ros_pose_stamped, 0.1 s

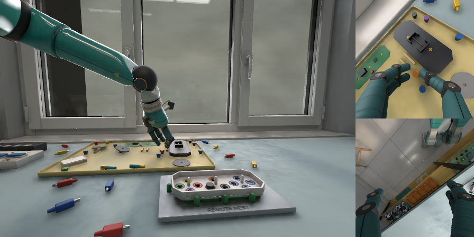R 347 -270 237, 0 0 -100, 0 100 0, 126, tips 0 -75 146, 12 74 147, -12 74 147. L 545 374 46, 49 15 -86, -14 -96 -24, 18, tips 0 18 146, 12 -17 147, -12 -17 146. Base. Head 34 6. Camera 163 52 182, 82 56 -10, 56 -83 0
right_pose: {position: {x: 0.3467, y: -0.2698, z: 0.2369}, orientation: {x: 0.000, y: 1.000, z: 0.000, w: 0.001}}
right_gripper: {position: 0.1261}
right_thumb: {thumb_x: 0.0000, thumb_y: -0.0749, thumb_z: 0.1456}
right_index: {index_x: 0.0115, index_y: 0.0736, index_z: 0.1467}
right_middle: {middle_x: -0.0115, middle_y: 0.0736, middle_z: 0.1467}
left_pose: {position: {x: 0.5449, y: 0.3739, z: 0.0461}, orientation: {x: -0.959, y: 0.100, z: -0.246, w: 0.102}}
left_gripper: {position: 0.0177}
left_thumb: {thumb_x: 0.0000, thumb_y: 0.0179, thumb_z: 0.1457}
left_index: {index_x: 0.0115, index_y: -0.0168, index_z: 0.1466}
left_middle: {middle_x: -0.0115, middle_y: -0.0170, middle_z: 0.1464}
base: {forward: 0.0000, left: 0.0000, turn_left: 0.000}
head: {pan: 0.598, tilt: 0.099}

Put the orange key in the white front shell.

left_pose: {position: {x: 0.5449, y: 0.3738, z: 0.0432}, orientation: {x: -0.958, y: 0.098, z: -0.248, w: 0.104}}
left_gripper: {position: 0.0174}
left_index: {index_x: 0.0115, index_y: -0.0159, index_z: 0.1468}
left_middle: {middle_x: -0.0115, middle_y: -0.0167, middle_z: 0.1464}
base: {forward: -0.0001, left: 0.0000, turn_left: 0.000}
